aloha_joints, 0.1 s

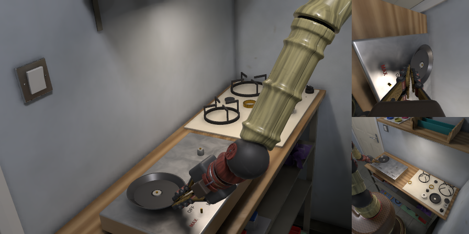R joints -61 30 48 66 -73 46 39, 527 511 105, 71 -13 -69, 68 -11 72, 2. Torso joints 299. Base. Camera 86 1131 699, 51 -74 -43, -84 -53 -10
[-1.070, 0.527, 0.829, 1.158, -1.267, 0.804, 0.681, 0.02, 0.299, 0.000, 0.000, 0.000]

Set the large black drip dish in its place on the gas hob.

[-1.071, 0.543, 0.840, 1.145, -1.283, 0.800, 0.703, 0.00, 0.299, 0.000, 0.000, 0.000]
